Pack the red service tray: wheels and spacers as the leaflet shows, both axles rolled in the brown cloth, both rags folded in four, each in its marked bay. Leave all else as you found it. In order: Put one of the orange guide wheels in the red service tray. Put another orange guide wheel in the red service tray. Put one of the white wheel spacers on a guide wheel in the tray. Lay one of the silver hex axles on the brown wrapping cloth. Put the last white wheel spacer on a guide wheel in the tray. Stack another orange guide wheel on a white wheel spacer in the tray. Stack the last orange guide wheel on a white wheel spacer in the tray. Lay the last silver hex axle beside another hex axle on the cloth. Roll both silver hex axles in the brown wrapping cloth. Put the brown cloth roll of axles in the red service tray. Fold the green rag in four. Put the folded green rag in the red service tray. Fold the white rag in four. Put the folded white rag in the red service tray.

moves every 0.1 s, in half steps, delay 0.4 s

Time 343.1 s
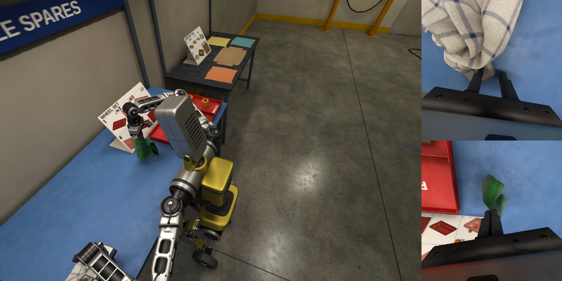C547 R400707440499600500496500400003e454667486 L391751289498600495529506596036e456696259

L498504494499500498496
L498502494498500501500
L498502491498500501497
L498502491497500500500
L498502491497500500497
L497502492
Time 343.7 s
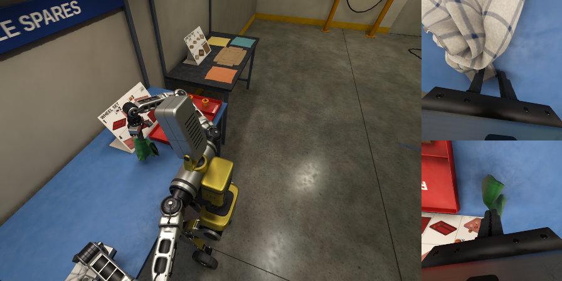C547 R400707440499600500496500400003e454667486 L391751289498600494529506596032e456696259

L497504492498498501497
L497504492
L499504496497500500497
L499504496
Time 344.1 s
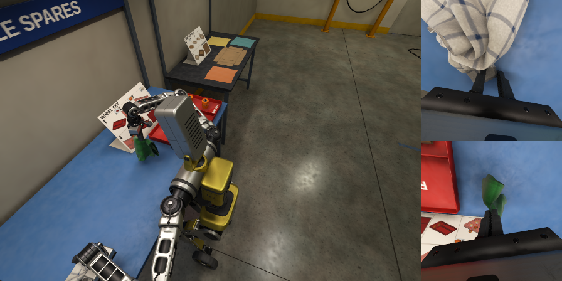C547 R400707440499600500496500400003e454667486 L391751288498600492529508595025e456696259

L500504497500500500497
hold
L500504500500500500497
hold
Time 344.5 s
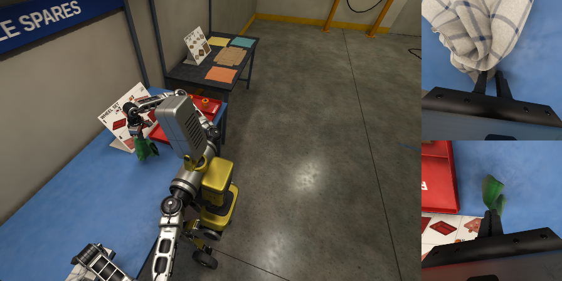C547 R401707440499600500496500400003e454667486 L390751286497600491528509596020e456696259

L500504500502500499497
hold
L501504502499500498497
hold
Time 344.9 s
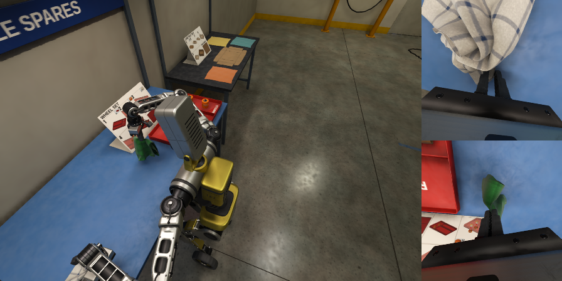C547 R400707440499600500496500400003e454667486 L390751286497600491528510595014e457696259

L501504502500500500497
hold
L500506500502500499500
hold
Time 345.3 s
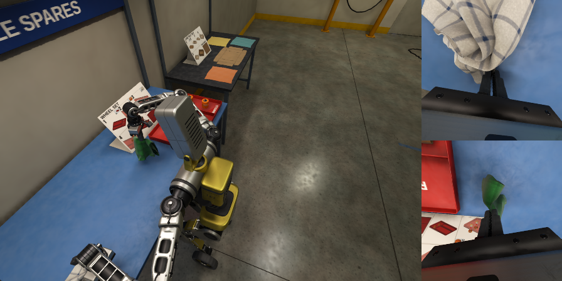C547 R401706440499600500496500400003e454667486 L390751286497600491528510595007e456696259

hold
R502496509500508500500 L500488503501506502500
R506492521501516502500 L497468510501514504500
R512488531501522504500 L497446515503520508500
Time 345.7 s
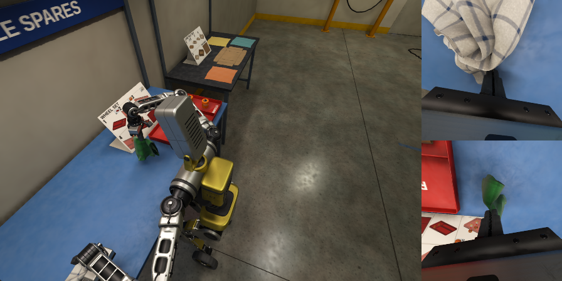C547 R401706440499600500496500400003e454667486 L390751286497600491528510596002e457696259

R512486539501526504500 L493432518505526509500
R512486541501530504500 L492426519503528510500
R513486540501530504500 L493426520503528510500e488508501
R515484542501528504500 L493428523503526510500e481512502
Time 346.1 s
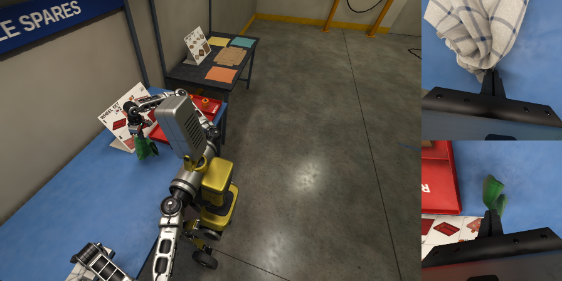C547 R401706442499600501490501401003e456667487 L390748287495599491532510594002e457696259

R513484543502528503500 L492430526503526510500
R512486541502530503500 L489434531500526513500
R513486540502530506500e533490513 L487436535498526514500
R515486542502530506500 L486436541497524515500
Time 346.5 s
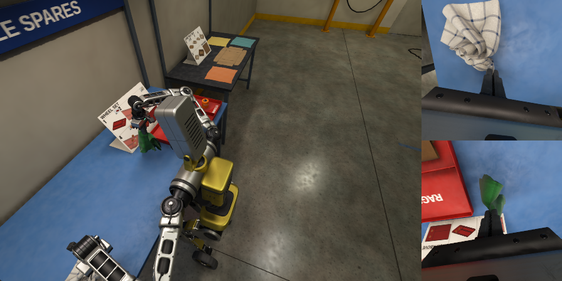C547 R404703451496600502469501405003e462666492 L389732291486599496550511586002e457697259

R514486545501530504500 L486438544497524515500
R513490550501528504500 L485440547497524515500
R513492553501528504500 L485440547498524517500
R514494555499530506500 L485440547496524518500
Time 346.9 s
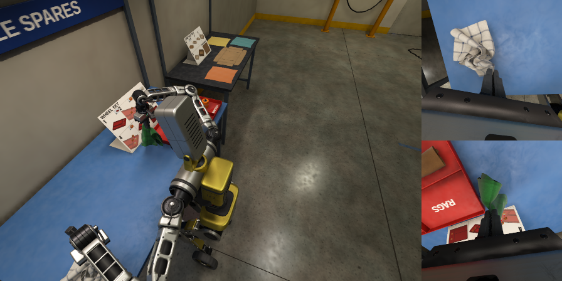C547 R407699460493600505449500414003e469665495 L386717298476597500565516575002e450698259

R514494557500530507500 L487440545495524516500
R513498556499526506500 L487446543497522512500
R510500553499522506500 L490454536499520511500
R511500550499520506500 L490456536498518514500e467480520
